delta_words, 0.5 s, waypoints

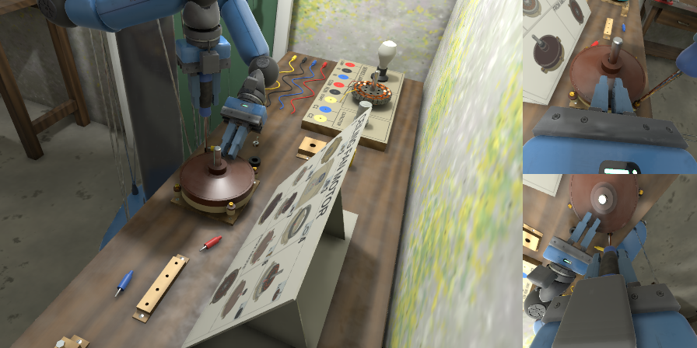R -88 400 693, 0 100 0, -91 0 -42, 30. L -35 512 665, -32 49 -81, -93 0 37, 13. Base. Camera 1395, 5 65 76, 100 -8 0

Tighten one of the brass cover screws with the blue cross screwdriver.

R away 2 ccw 67 close 30 L down 5 tipaway 0 open 1 B500500500
